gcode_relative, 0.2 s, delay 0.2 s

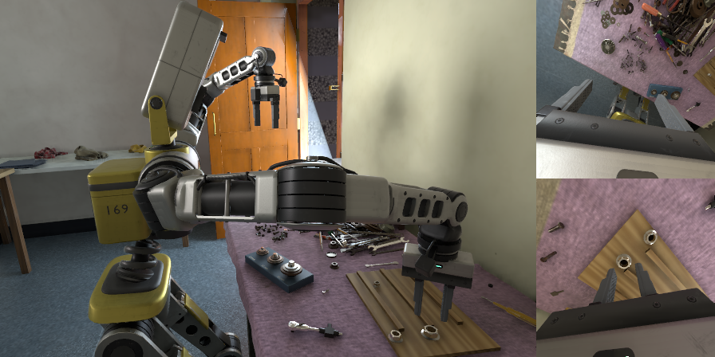R 519 -350 62, -1 1 -100, -79 61 1, 33. L 340 271 373, 0 0 -100, 31 -95 0, 110. Base. Camera 119 -818 472, 19 95 -25, 98 -21 -4

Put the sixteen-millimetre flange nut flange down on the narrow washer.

T1 G91 G1 X0.0 Y0.2 Z-0.4
